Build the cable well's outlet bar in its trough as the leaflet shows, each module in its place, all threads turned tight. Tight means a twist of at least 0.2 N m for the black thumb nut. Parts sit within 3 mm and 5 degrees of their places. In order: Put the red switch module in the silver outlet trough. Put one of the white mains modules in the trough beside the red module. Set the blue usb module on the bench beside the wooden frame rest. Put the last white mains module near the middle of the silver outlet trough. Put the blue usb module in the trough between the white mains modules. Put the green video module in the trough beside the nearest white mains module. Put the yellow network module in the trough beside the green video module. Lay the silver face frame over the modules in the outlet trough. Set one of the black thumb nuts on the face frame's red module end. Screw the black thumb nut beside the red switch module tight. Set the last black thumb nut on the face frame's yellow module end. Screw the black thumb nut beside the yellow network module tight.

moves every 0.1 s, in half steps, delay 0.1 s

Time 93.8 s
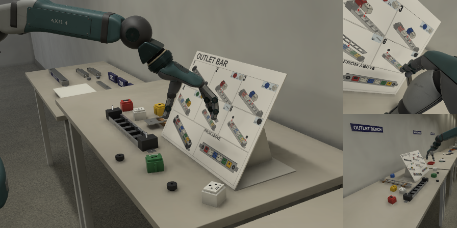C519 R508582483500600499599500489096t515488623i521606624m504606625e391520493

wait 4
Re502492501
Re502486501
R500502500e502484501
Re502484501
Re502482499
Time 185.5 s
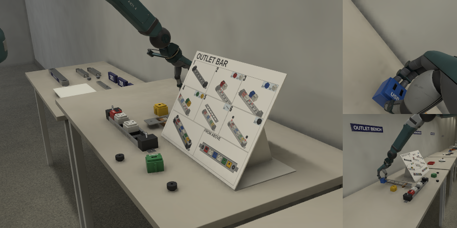C519 R508599621503600498581499559033t515522624i524570625m507570625e431487566

R418472427501506502500t504536487i498480494
R413494423501506502500t504535487m499483493
R411508421501508502500t504534488i497481495m498483494
R411512421501508504500m498484494
R411514421501508504500t504533489i497482495
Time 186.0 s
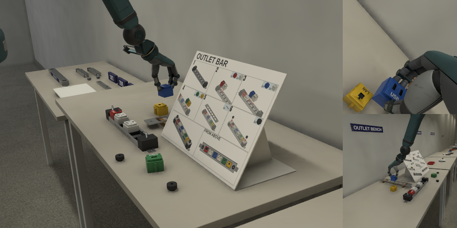C519 R485597602501600500584499554033t515522624i524571626m506570625e427467561

R411514421501508502500
R411516421501508502500t503532489
R411518421501508502500m500485494
R419520425501508502500
R427524433501508502500
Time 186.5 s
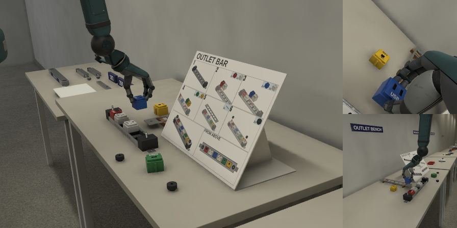C519 R461601580500600502588499547034t515522624i524571626m506570625e427461557

R445528450501506502500t503533489i498481494m499484494
R466526470499504502500
R485518486
hold
hold
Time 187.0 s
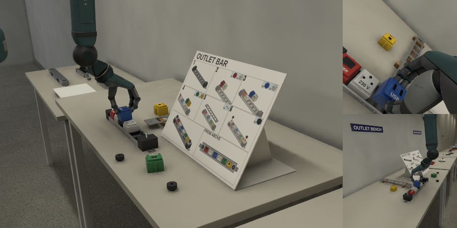C519 R454606574499600502589500545033t515522624i524570625m506570625e429465556

hold
R502500501
R503500503498496499500
R503502503497494497500
R502506501
R500512500500500500500
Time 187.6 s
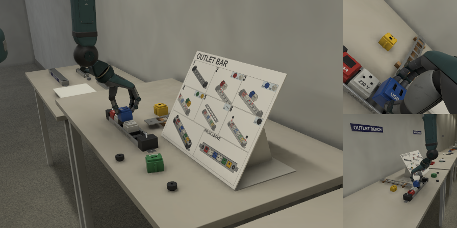C519 R455606575500600501588500547033t515522624i524570625m506570625e430466556

R500512500
R500512500
R500512500
R500512500
R500510500
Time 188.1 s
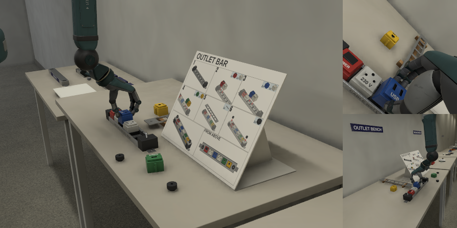C519 R455610575500600501588500547033t515522624i524570625m506570625e431469557

R500508500
R500508500
R500510500
R500510500
R500510500
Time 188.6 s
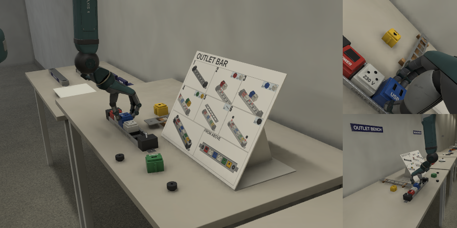C519 R455612575500600501588500547033t515522624i524570625m506570625e432472558

R500510500
R501512498
R501512498
R500510500
hold
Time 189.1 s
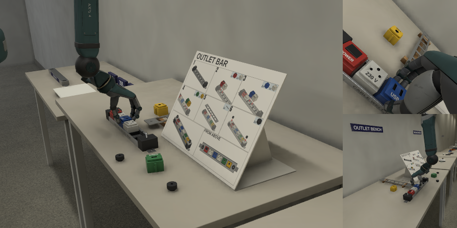C519 R455615575500600501588500547033t515522624i524570625m506570625e433474558

hold
R500500500t504534488i497481494m500484494
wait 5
Rt501518496i499490498m500492498
R500502500t501500500i500499500m500499500
Rt500498500i500502500m500502500
R500500500t500496500i500504500m500504500
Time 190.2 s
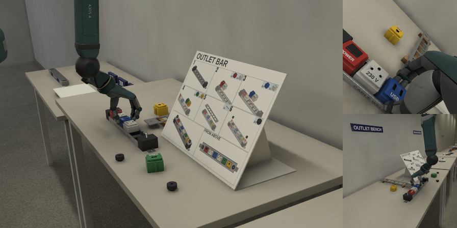C519 R455615575500600501588500547038t515519624i524572626m506572625e433474558

Rt500491500i500510500m500511500
R500494500t500490500i500512500m500513500
R501480498t500495500i500507500m500507500
R501462496i500502500m500501500
R504444491500502500500t500502500i500499500
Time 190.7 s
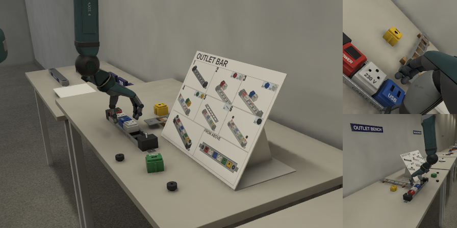C519 R455611575500600501588500547057t515511624i524583626m506583625e431470557

R508432486500504500500
R508440486500504500500
R506454487500504500500i500499500
R504476493
R503492497
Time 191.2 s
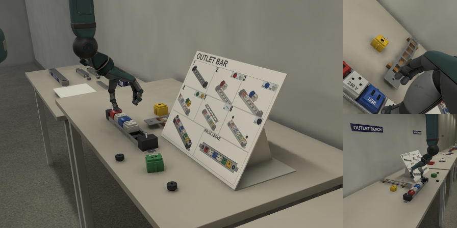C519 R457598572500600501590500544054t515512624i524582626m506582625e427458552

hold
hold
R505500481504512499500t500495500i500505500m500505500
R509502459511524499500
R516504432519540499500
R520506408526554496500
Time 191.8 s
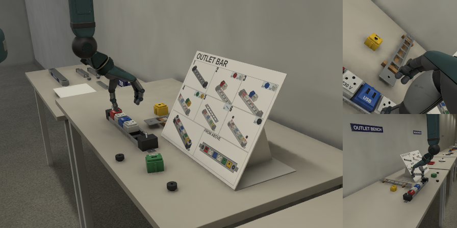C519 R458598566501600506594497534062t515509625i524585626m506586625e430459547

R524508393530562496500
R524508384531564494500
R525510381532566490500
R524510378534566488500
R525510376535566486500
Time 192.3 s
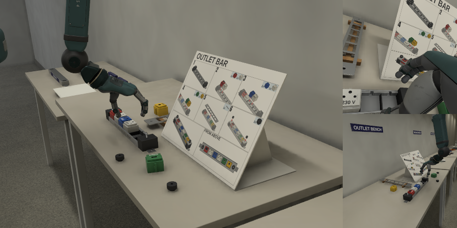C519 R465600540516594529597490477063t515508624i524586626m506586625e440468527

R525510376535564485500
R525514374534564480500
R525516374535562478500
R524520378535558478500
R522524388530552479500
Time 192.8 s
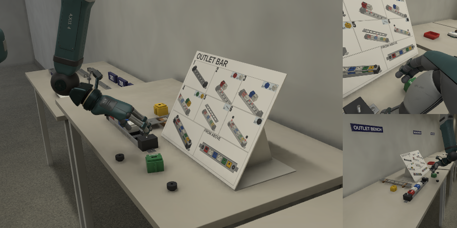C519 R473603510550578539567494426063t515508624i524586626m506586625e443481504

R514528415523538483500
R509528444513524489500
R503520472506510493500
R501508488501504498500
hold
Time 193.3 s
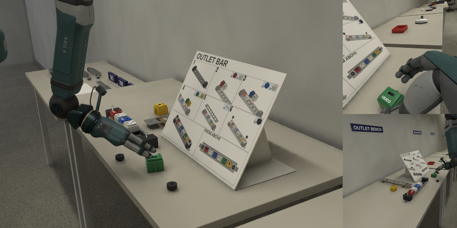C519 R476608495567565536547500412063t515508624i524586626m506586625e443490495

hold
R512514501500498500500
R524526504
R524534504500498500500
R518534503500498500500
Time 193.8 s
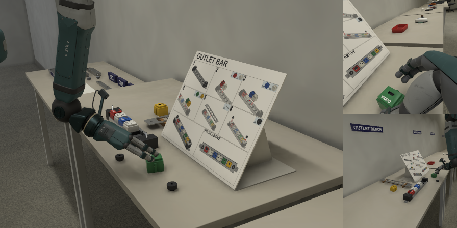C519 R479611495566566536548500412063t515508624i524586626m506586625e443493496

R514532502
R510530501
R506520502
hold
hold
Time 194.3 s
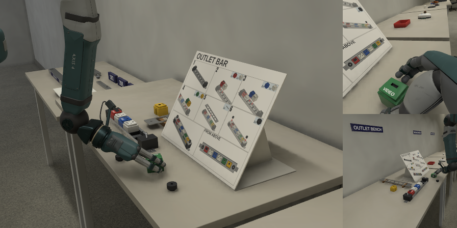C519 R482618495566565537549500413063t515508624i524586626m506586625e444499497

hold
Rt500512500i500489500m500488500
hold
Rt500512500i500489500m500488500
Rt500510500i500488500m500489500
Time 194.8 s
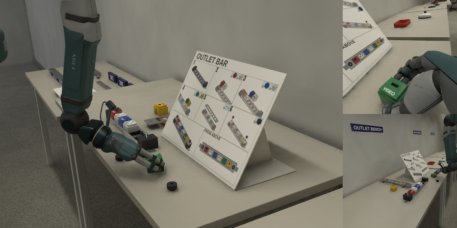C519 R482618495566566537549500413043t515518625i524576626m506576626e444499496

Rt500499500i500498500m500499500
Rt500502499i499499499m500499499
R500500500i499500499
Rt500508499i500496499m500496499
hold
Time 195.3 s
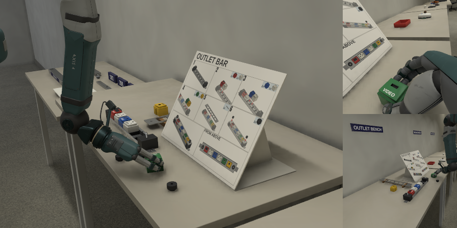C519 R482618495566566537549500413042t515517624i524574626m507574626e444499496

hold
R502500501494496507500t501506500
R504498501487488519500
R506496502480480530500
R506496502476474535500
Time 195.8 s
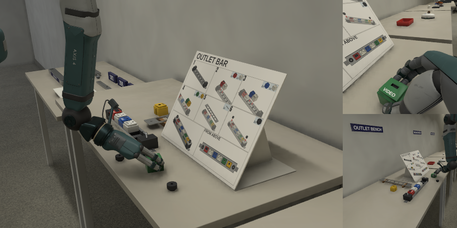C519 R482618495555575536555499417041t516517625i524573625m507574626e444493497

R506496502474470535500
R508496502472464534500
R510496503468458533500
R507496504468454529500
R507496506465450524500
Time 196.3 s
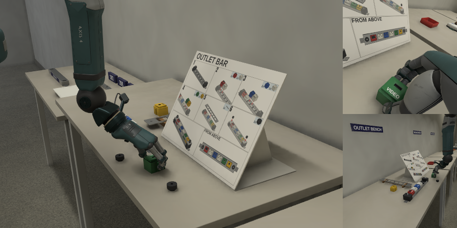C519 R483618496519595525580499440040t516518625i524573625m507573626e442482499

R507498506465448522500
R505498505464448517500
R505498505463446513500
R502500507464446509500
R500502508465448505500
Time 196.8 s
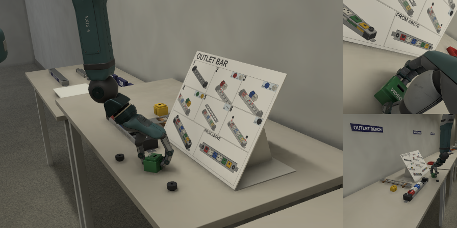C519 R483618496500600496599499483039t516518625i524573625m507573626e442478502

R498502508466452503500
R498502508467456500500
R498500506470460496500
R497500505472464495500
R497502503478474496500
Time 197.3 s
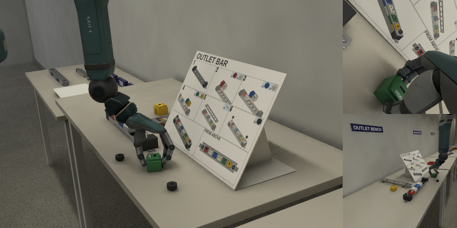C519 R483618496507595469598500522038t516519625i524572625m507572625e443479505

hold
R500500500
R500500500500500500500
hold
R500500500
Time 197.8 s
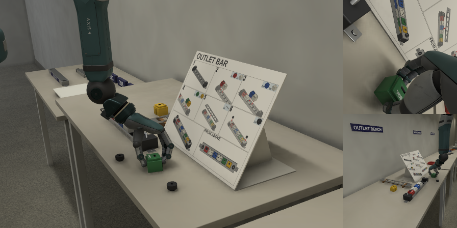C519 R483618496510593465596500527037t515519625i524572625m507572625e443480505

Rt500503500i500499500
Rt501500500i500500501m500500501
Rt500498500i500502500m500502500
R500498500t500496500i500504500m500505500
Rt500490499i500511499m500512499
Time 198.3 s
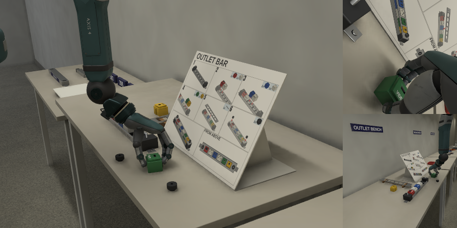C519 R483618496510593465596500527041t516517625i525574626m507574626e443480505

Rt500486499i500516499m500517499
Ri499512500m500512500
Rt500494500m500506500
hold
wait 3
R500496500502504501500
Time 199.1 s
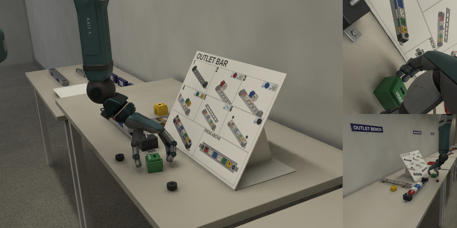C519 R483618496510593465596500527070t516504624i524589626m507589625e443480505

R500490500508508502500
R501490498512514503500
R501494498514516504500
R501498498510512501500
hold
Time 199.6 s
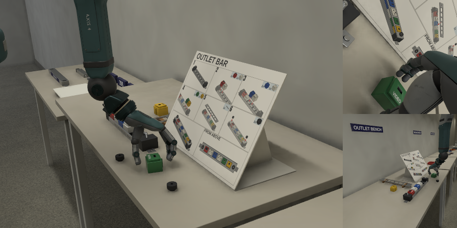C519 R483616496505596472599500517070t516504624i524589626m507589625e442477504

R498500499502502501500
hold
hold
R500500500496496499500t500513500i500489500m500488500
R500500500494494498500
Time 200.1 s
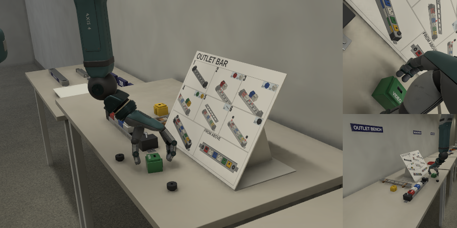C519 R482616496505596473599500516069t516504624i524589626m507589625e442477504

Rt500512500i500489500m500488500
Rt500510500i500488500m500488500
Rt499509500i500488500m500489500
Rt499509500i500494500m500494500
Rt500500499i500499499m500499499
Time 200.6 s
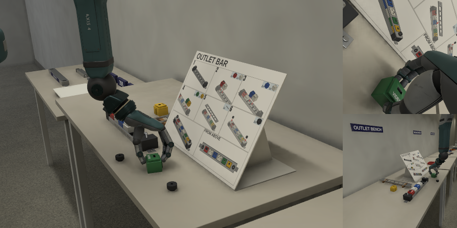C519 R482616496506595471598500519037t515519625i524571626m507571626e442477504

Rt501503499i500499499m500498499
R500502500506508502500
R501502498514516502500t501506499i499496500m500496499
R501502496518524503500
R501502496520526501500
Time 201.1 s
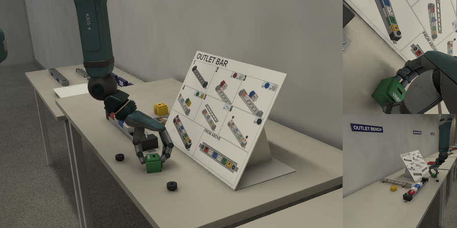C519 R482617496503597476599499511037t515519624i524571626m507571625e442477504

R501502496518526501500
R501502496516522500500
R501502498510514501500
hold
hold
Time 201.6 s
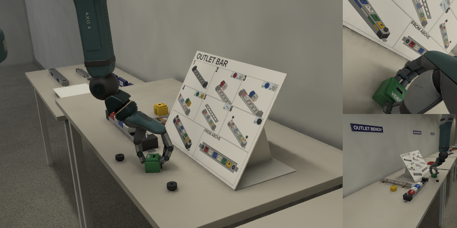C519 R482617496499599489600500493036t515519624i524571626m506570625e442477503

Rt501509499i500496499m500496499
Rt502522495i499490497m499490497
Rt504536488i498482495m499483494
Rt505543483i497479493m499479491
R500498500
R500480500
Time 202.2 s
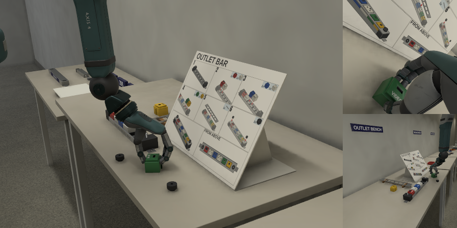C519 R482617496499599489600500493033t515521624i523570625m506569625e441477503

R497460505i498479493
R480442520500496500500t504541484
R463436540500492500500t504539485i498479494m499480492
R442448561500486500500
R431468575500482500500t504537487i497481495m500481493
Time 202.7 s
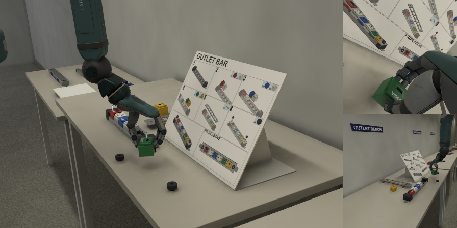C519 R475604504500599489600500499033t516521624i524570625m505569625e437464507

R428480584500480500500t504536487m500482493
R432482592500476500500t503535488i498482495
R442486601499472502500t503533489i498483495m499483494
R459492607499468502500
R487500612500466500500t503532490m500484494
